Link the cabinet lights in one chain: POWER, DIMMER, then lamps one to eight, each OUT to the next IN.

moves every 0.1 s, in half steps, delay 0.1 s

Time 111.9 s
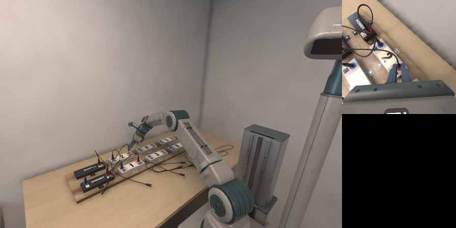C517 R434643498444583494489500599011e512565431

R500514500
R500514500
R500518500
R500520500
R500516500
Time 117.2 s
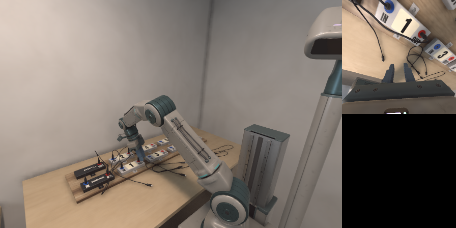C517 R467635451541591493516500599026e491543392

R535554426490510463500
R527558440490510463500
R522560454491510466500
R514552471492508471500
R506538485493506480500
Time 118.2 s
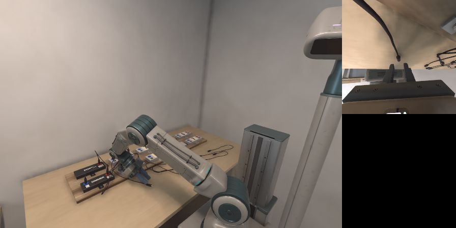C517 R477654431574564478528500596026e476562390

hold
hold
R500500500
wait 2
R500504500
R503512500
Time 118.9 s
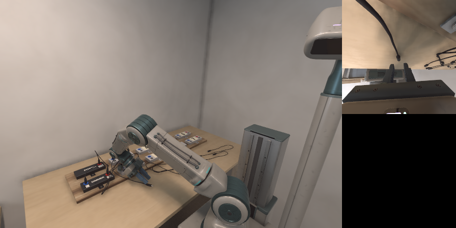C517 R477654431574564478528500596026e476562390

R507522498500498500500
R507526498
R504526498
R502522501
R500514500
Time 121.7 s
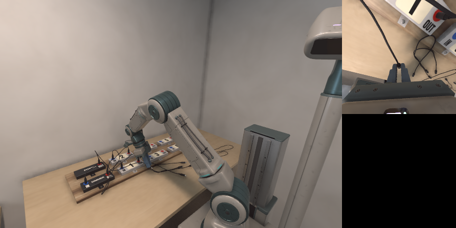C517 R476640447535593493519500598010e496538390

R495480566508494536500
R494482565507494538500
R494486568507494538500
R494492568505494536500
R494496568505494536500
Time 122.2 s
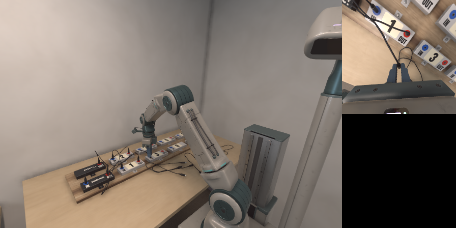C517 R474635465503600500514500599010e508533397

R494500565505494536500
R494506561505494536500
R494512555504494538500
R494514551504494538500
R496518545502494537500
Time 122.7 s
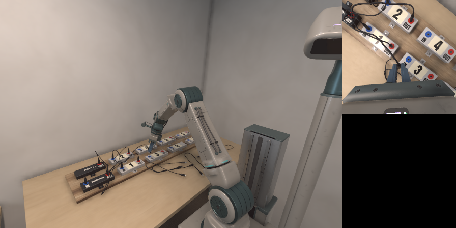C517 R472636481469595502508500600010e520534409

R497522538502492537500
R496528529502492537500
R499530522502494534500
R499526512501496528500
R499520504501498518500
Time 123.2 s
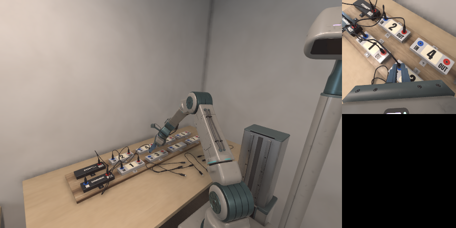C517 R472642489441581501502500600010e534541423

R499512502
hold
hold
R501502498499500502500
hold
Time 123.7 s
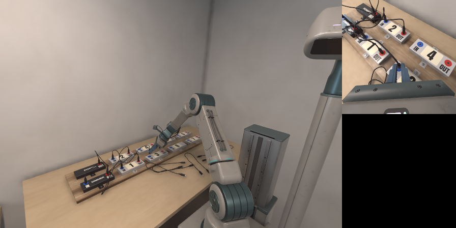C517 R471643490437577501502500600010e538543426

hold
R497508498
R496512495
R498516496
R501516498
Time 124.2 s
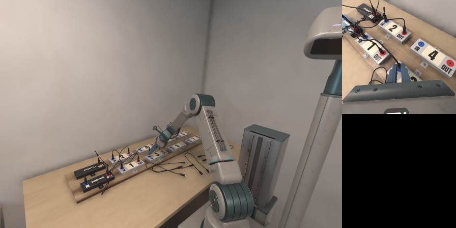C517 R471645489436577501502500600010e538544427

R500518500
R500520500
R500522497
R498526499
R498530499
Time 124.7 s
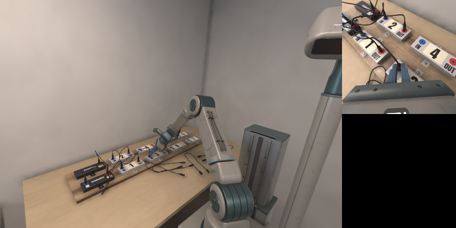C517 R471648489435576502502500600010e538546429

R498530499
hold
hold
R500516497
R500506497
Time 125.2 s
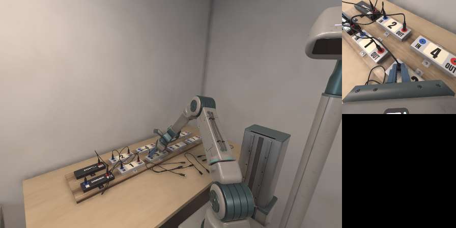C517 R471649489434575502502500600010e539547430

R500502497
R500498497
hold
hold
R501502498500500500500
hold
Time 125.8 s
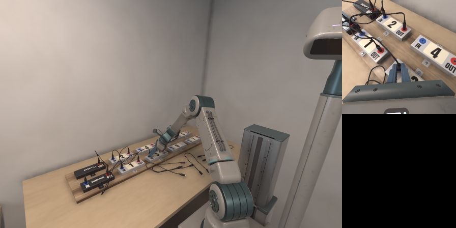C517 R471649489436577502502500600010e538546429

hold
hold
R500502500500500500500
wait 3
R500502500500500500516
hold
hold
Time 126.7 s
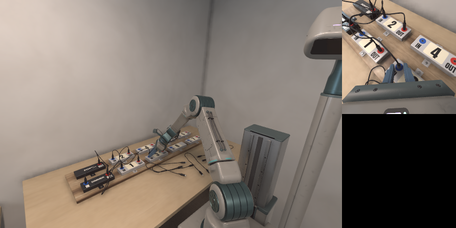C517 R471649489436577502502500600026e538546429

hold
R503498500
R511486498
R521472496500498497500
R530462497498496489500
R532460497499494482500
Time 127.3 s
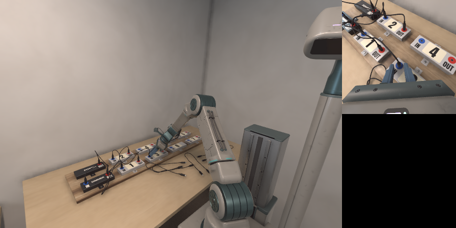C517 R473646489436577501502500600026e539544427

R530466497500490473500
R532474497501488468500
R534478498502488464500
R538482496502490464500
R542484494503490462500
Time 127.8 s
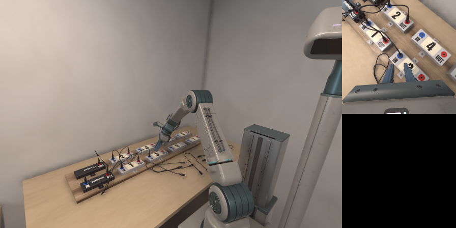C517 R482637488457590497493500600026e532538420

R548488493503488462500
R550490493505488464500
R556494492506488465500
R562498491506490465500
R564502491506490465500
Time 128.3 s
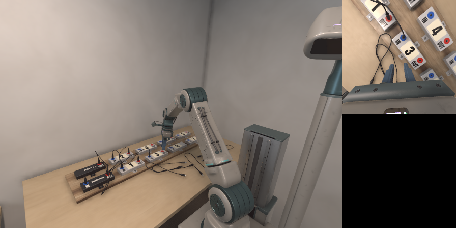C517 R495634487489599498483500599026e525535413

R567506490506488465500
R570510487506488465500
R572514487508488466500
R574518488511488466500
R573522490511490466500
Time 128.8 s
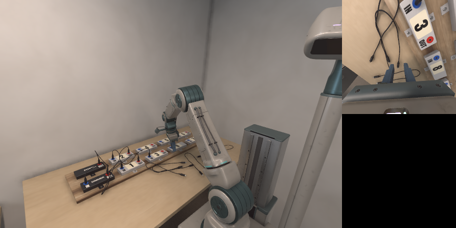C517 R513635484520598506472500596026e520533408

R571526488511490466500
R568532489511488466500
R563534490514488465500
R557538490514488465500
R549542492514490465500
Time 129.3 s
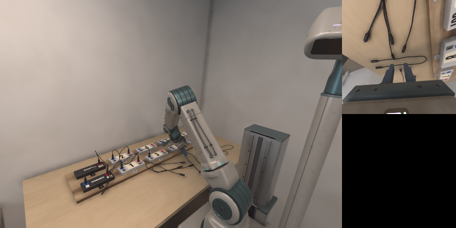C517 R532642481547586519463500593026e511535404

R538544493514490468500
R526542495514488471500
R515534496512490477500
R506524499509494484500
R502512501504498491500
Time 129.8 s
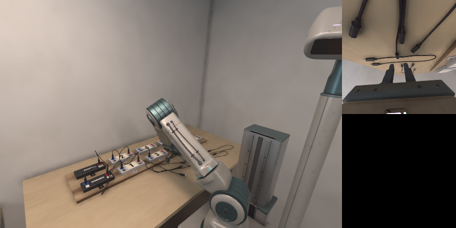C517 R541653480565567534454500589026e491549400

hold
R500502500500500500500
hold
R501506498
R502514497
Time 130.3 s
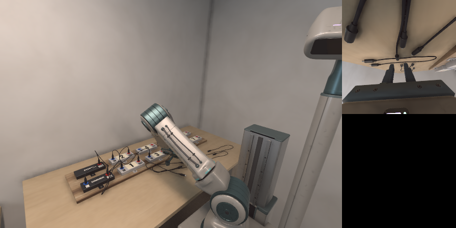C517 R541654480568564536453500588026e488553400

R504524498500502500500
R504528498
R503526500
R500520500
R500514500
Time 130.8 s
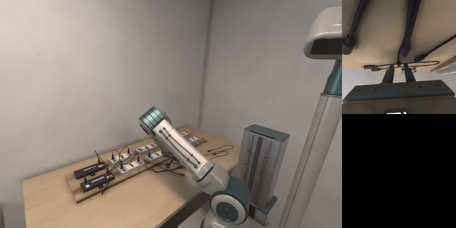C517 R542659479568564536454500589026e486557401

hold
hold
R500502500500500500493
hold
hold
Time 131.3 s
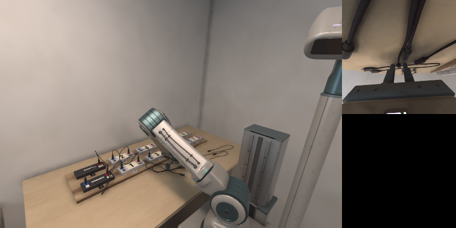C517 R542661479568564535454500589019e485558402

hold
R500502500500500500481
hold
hold
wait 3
R498498499492500514500
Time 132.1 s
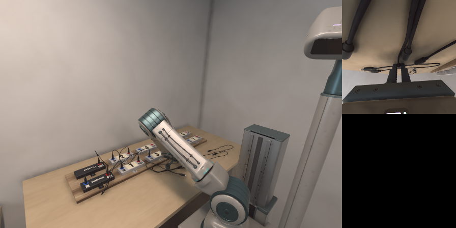C517 R542661479568564535454500589010e485558402

R496494499486500529500
R492494504484500535500
R486498509482500534500
R476502515483500530500
R473504522486500525500
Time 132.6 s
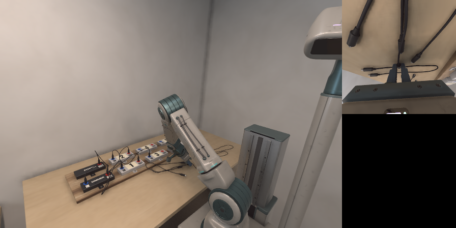C517 R539659481550583526454500589010e503544409

R467504530492500517500
R465504536
R467504538501498498500
R472502537506496492500
R492502527512494481500
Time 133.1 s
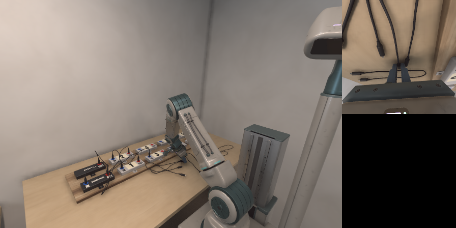C517 R531660489543588522453500588010e512544415

R511502516516494472500
R519502504518496466500
R519502502520496467500
R513504500516496472500
R507504498512498481516
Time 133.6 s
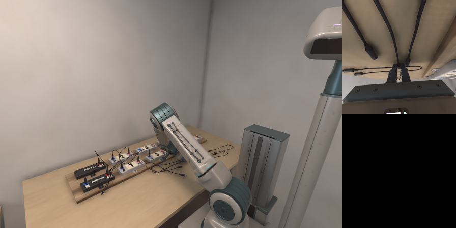C517 R534660492561570536449500586010e495554411

R504502498506500489500
hold
R500502500
R498500499
R495488494
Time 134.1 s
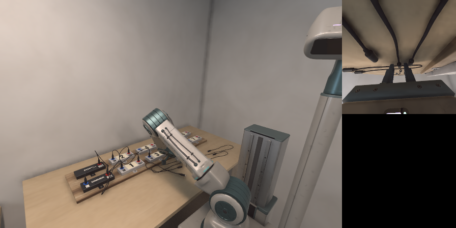C517 R534660492566564539449500586026e488560408

R489474484
R473468460500502500500
R457468438
R447480428500502500500
R450494430
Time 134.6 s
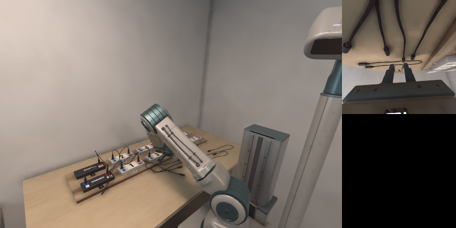C517 R527653482566564539449500586026e487553400

R464506451500502500500
R480512473
R493510490500502500500
hold
R500502500
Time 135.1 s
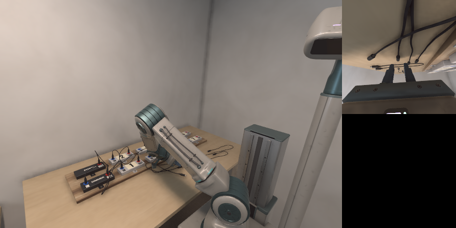C517 R521654473567564538451500587026e484551392

hold
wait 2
R508514503500508500500
R514528505500516500500
R512532504500514500500
R506528502
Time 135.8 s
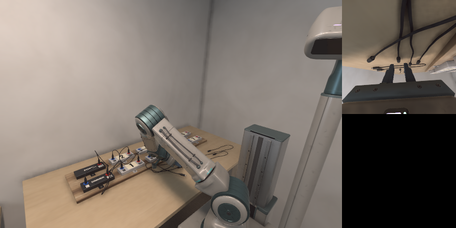C517 R522657474569564534456500590026e484554395

R502520501
R499514502
hold
hold
R500506500500500500493
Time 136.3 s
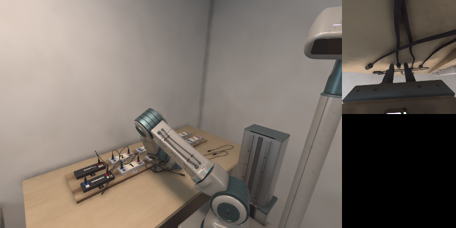C517 R523661474570564532458500591026e482557397

hold
hold
hold
R499506502499500502480
hold
